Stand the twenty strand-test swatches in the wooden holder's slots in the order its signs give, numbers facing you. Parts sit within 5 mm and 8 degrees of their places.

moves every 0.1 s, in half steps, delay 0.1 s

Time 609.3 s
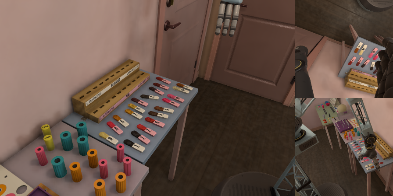C537 R594584517500600499481499402152t500408676i530590678m500590678r470590678e622406486

hold
Ri500503499r500503499
Ri500513494r500513494
Ri500520490r500520490
Ri500528483r500528483
Ri500522485r500522485
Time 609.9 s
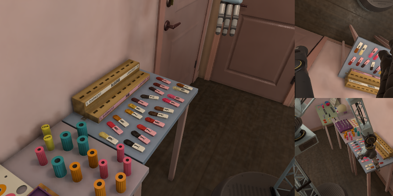C537 R594584517500600499480499402152t500408676i530611668m500590678r470611668e622406486

Ri500512491r500512491
Ri500506495r500506495
hold
hold
R499500498500502500500t500504500m500497500
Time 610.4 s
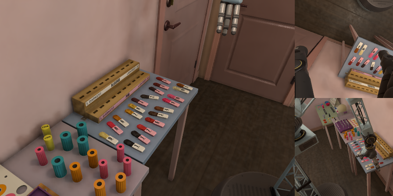C537 R594584517500600499480499402152t500407676i530623658m500590678r470623658e622406486

R495500496500506500500t500507500m500493500
R487498491500514500500t500510500m500490500
R477496486500522500500t500510499m500490499
R469496482500530500500t500510499m500490499
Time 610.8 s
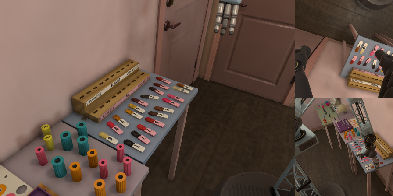C537 R592583515500600499471499404138t500418676i530623658m500579678r470623658e619405484

R466496477500536500500t500508500m500490500
R463496476500538500500t500507500m500490500
R463496476500538500500t500506500m500489500
R464496478500538500500t500507500m500489500
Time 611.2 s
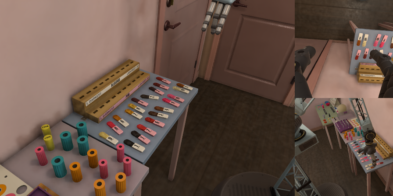C537 R584583510500600499445499416116t500427676i530623658m500567678r470623658e611405479

R464494478500538500500t500507500m500489500
R464494478500536500500t500508499m500489500
R464494478500536500500t500508500m500488500
R463496476500538500500t500509499m500488497
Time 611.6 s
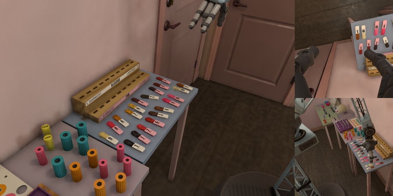C537 R577582506500600499426499432097t500434676i530623658m500555678r470623658e605404474

R463496476500538500500t500509500m500488492
R463494476500538500500t500509500m500489487
R463494476500538500500t500509500m500490485
R464494478500538500500t500509500m500490490
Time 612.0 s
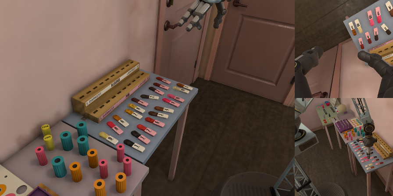C537 R569580500500600500408500460069t500444676i530623658m500537665r470623658e595404466

R463496479500538500500t500510495m500490495
R464496478500538500500t500511490m500490499
R465496475500536500500t500511486m500495500e463502457
R464494478500536500500t500510486m500495500
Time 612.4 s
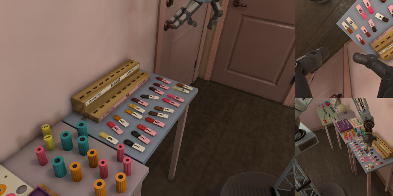C537 R562580496500600499401500484047t500456670i530623658m500527660r470623658e590404460

R463494476500538500500t500510491m500496500
R464494478500538500500t500508496
R464496478500538500500t500507499
R463496476500538500500t500506500
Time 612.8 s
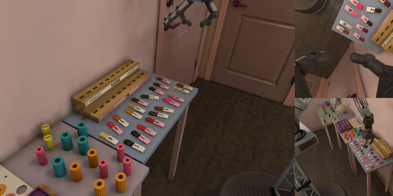C537 R553578491500600500401500517030t500469657i530623658m500522660r470623658e581404449

R464496478500538500500t500506501
R464496478500536500500t500502500m500498499
R464496478500536500500t500504499i500499501m500493497r500499501
R464494478500538500500t500502500i500501499m500501500r500501499
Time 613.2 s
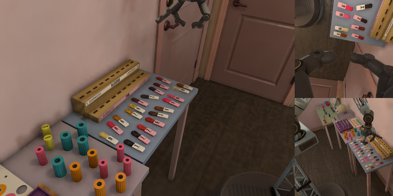C537 R545578486500600499410500544023t500474658i530623658m500520659r470623658e575406440

R463494476500538500500t500502499m500499499
R463494476500538500500t500501500i500502498m500503501r500502498
R464496478500538500500m500502501
R464496478501538502500e473512451
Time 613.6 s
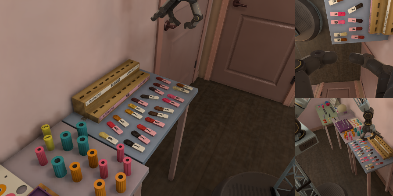C537 R538576481500600499424501565021t500475657i530623659m500520659r470623659e570407433

R466496477500538500500i500503497r500503497e474512448
R463494476500538500500
R463494476500536500500
R464496478500536500500
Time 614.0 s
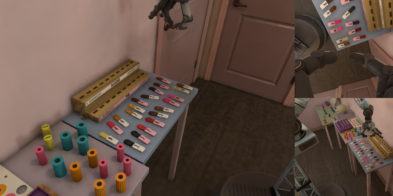C537 R530575476500600499449501586023t500475658i530622659m500522660r470622659e564410420

R464496478500538500500
R463496476500538500500
R463494476500538500500
R464494478501538502500
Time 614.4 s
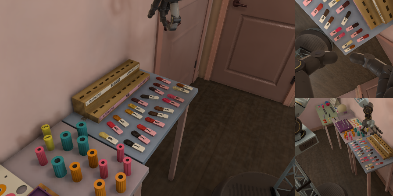C537 R522574471500600499476501597023t500475658i530622659m500522660r470622659e560414411

R464496478501538502500
R464496478500538500500
R463496476500536500500
R464496478500536500500
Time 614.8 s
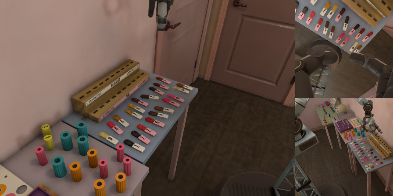C537 R514574466500600500504500600023t500475658i530622659m500522660r470622659e557417402

R464496478500538500500
R464496478500538500500e485524455
R464498478500538500500
R466498477500536500500
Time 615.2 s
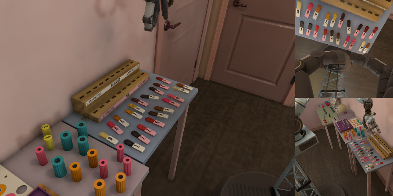C537 R506573461500600500533500594023t500475658i530622659m500522660r470622659e554422393

R471498481500530500500
R478498488501524502500
R486498490501516502500
R494498494500508500500
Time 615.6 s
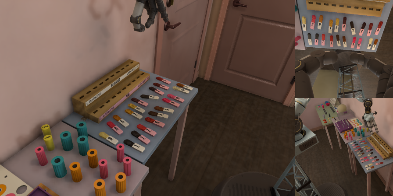C537 R501572458500600500550500587023t500475658i530622659m500522660r470622659e552425388

R497500499
hold
hold
hold
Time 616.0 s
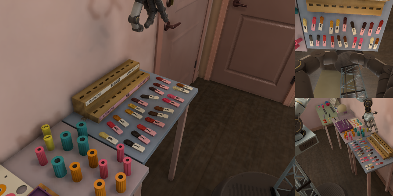C537 R501573458500600500551500586023t500475658i530622659m500522660r470622659e552426388

R502502499
R500510500e499510498
R501522502e499524498
R500534500e502534499
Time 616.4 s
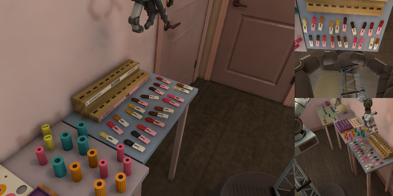C537 R501575458500600500551500586023t500475658i530622659m500522660r470622659e552428388

R500542500e501542502
R500550500e498548501
R500554500e497548502
R500548500e498544501
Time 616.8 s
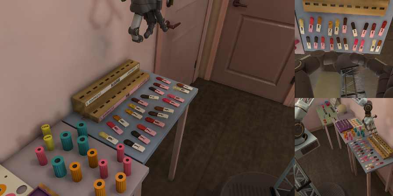C537 R501586458500600500551500586023t500475658i530622659m500522660r470622659e551438388

R500540500e500540500
R502536499e502538499
R500538500e502540499
R500542500e500542500
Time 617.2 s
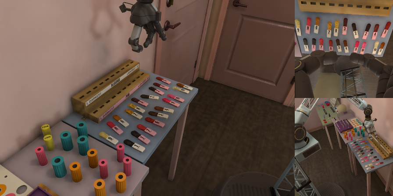C537 R501593458500600500551500586023t500475658i530622659m500522660r470622659e551445388

R501540502e500540500
R501540502e500540500
R500542500e500540500
R500540500e502538499
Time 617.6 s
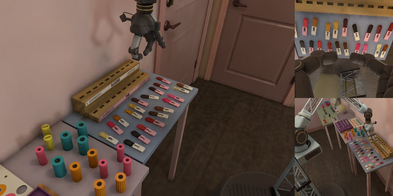C537 R501604458500600500551500586023t500475658i530622659m500522660r470622659e551456388

R500540500e502540499
R502542499e502542499
R500544500e500544500
R500542500e500542500
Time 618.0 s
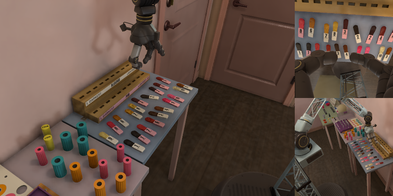C537 R501613458500600500551500586023t500475658i530622659m500522660r470622659e551465388

R500538500e502540499
R500534500e503538498
R500528500e505534497
R500518500e503520498
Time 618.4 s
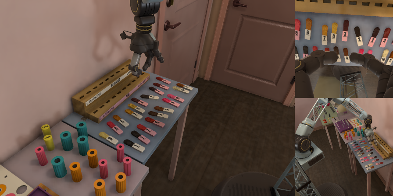C537 R501620458500600500551500586023t500475658i530622659m500522660r470622659e552473388

Re499508498
hold
hold
hold
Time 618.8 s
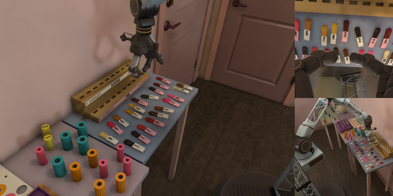C537 R501621458500600500551500586023t500475658i530622659m500522660r470622659e552474388

hold
R501504490t500498500m500503500
R500512478t500494500m500506500
R499522458t500491500m500509500
R498530437t500489501m500511501
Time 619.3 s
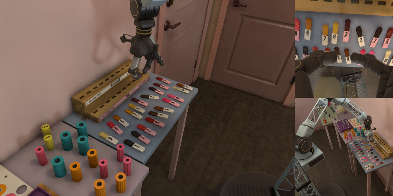C537 R501623455500600500551500586030t500472658i530622659m500526660r470622659e552475385

R496538419502500499500t500488506m500512506
R497542410t500488511m500512511e500520438
R497544407t500492510m500508510e501522435
R497546407502500499500m500504506e502524440
